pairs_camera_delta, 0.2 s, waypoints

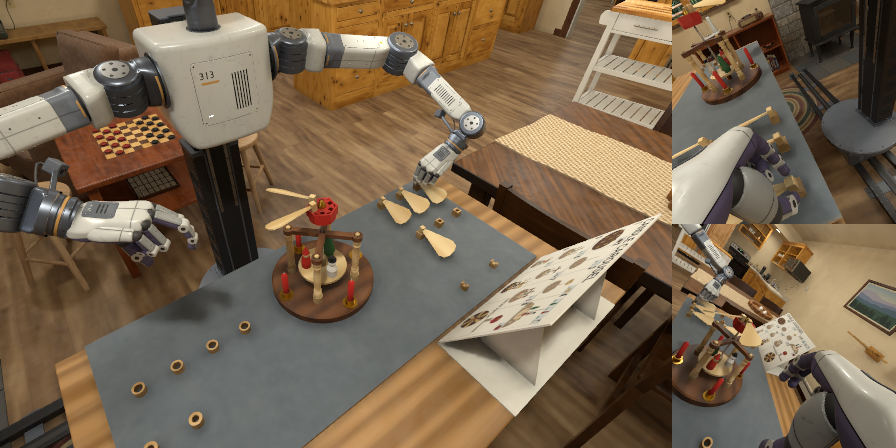R -276 42 618, 39 63 67, 91 -39 -15, 70, tips 15 4 124, 24 89 125, 7 89 126, -10 40 66, -21 39 60. L 266 -139 1190, -21 58 79, 76 -42 50, 10, tips 15 -29 124, 15 -65 125, 6 -44 74, -10 -41 66, -21 -39 59. Base. Camera 746, 2 -74 -68

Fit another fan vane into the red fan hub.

R: position x=+0 y=+0 z=+0 grip=+1 thumb thumb_x=+0 thumb_y=-1 thumb_z=+0 index index_x=+0 index_y=+1 index_z=+0 middle middle_x=+0 middle_y=+0 middle_z=+0 ring ring_x=+0 ring_y=+0 ring_z=+0 little little_x=+0 little_y=+0 little_z=+0 | L: position x=+0 y=+0 z=+0 grip=-4 thumb thumb_x=+0 thumb_y=-3 thumb_z=+0 index index_x=+0 index_y=+4 index_z=+0 middle middle_x=+0 middle_y=+0 middle_z=-1 ring ring_x=+0 ring_y=+0 ring_z=-1 little little_x=+0 little_y=+0 little_z=+0
